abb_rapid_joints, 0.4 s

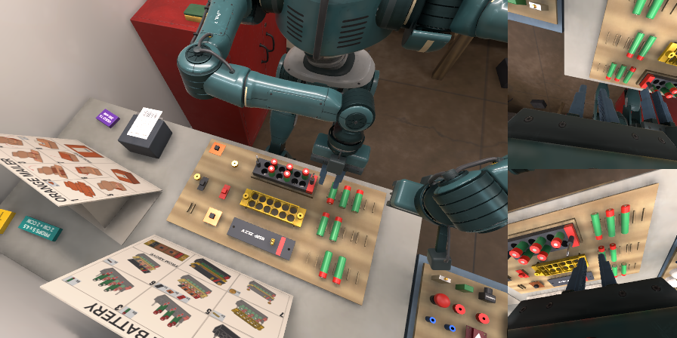R joints 91 -5 -96 92 -105 86 -81, 397 117 124, 28 -1 -96, 2 100 0, 23. L joints 115 49 -119 96 -64 92 39, 424 273 182, -29 -1 -96, -1 -100 1, 23. Torso joints 398. Base. Camera 663 97 701, -37 -26 -89, -38 92 -11
T_ROB_R: MoveAbsJ [90.8,-5.3,-96.0,92.0,-105.3,86.5,-80.6], vmax, fine, tool0;
T_ROB_R: g_MoveTo 22.8;
T_ROB_L: MoveAbsJ [114.6,49.4,-119.1,95.8,-63.7,91.7,39.0], vmax, fine, tool0;
T_ROB_L: g_MoveTo 22.8;
Set_torso [397.9];
Set_base [0.0,0.0,0.0];

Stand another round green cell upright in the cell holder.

T_ROB_R: MoveAbsJ [84.5,-9.8,-101.5,77.7,-110.0,78.6,-87.4], vmax, fine, tool0;
T_ROB_L: MoveAbsJ [114.7,49.7,-119.3,95.8,-64.1,92.0,38.9], vmax, fine, tool0;
Set_base [-0.2,0.0,0.0];
